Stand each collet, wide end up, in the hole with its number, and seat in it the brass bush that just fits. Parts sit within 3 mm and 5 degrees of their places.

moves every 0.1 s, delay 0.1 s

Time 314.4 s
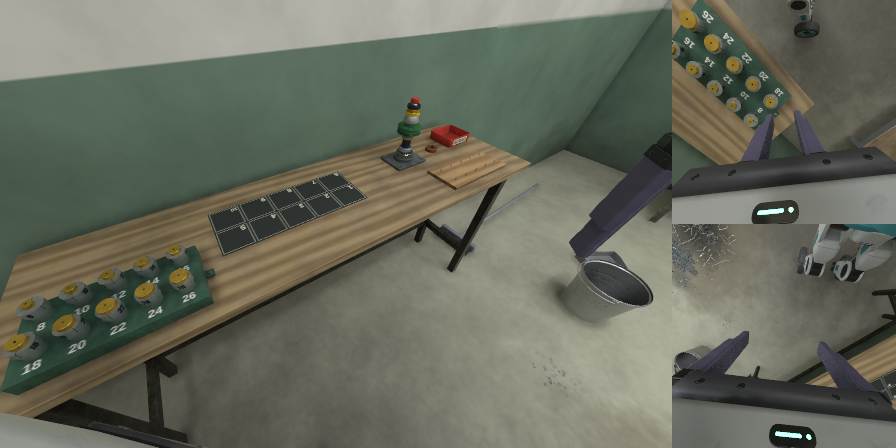C544 R591557296500600500402500521128e628508233 L353585284500600500495500400038e368530212

done
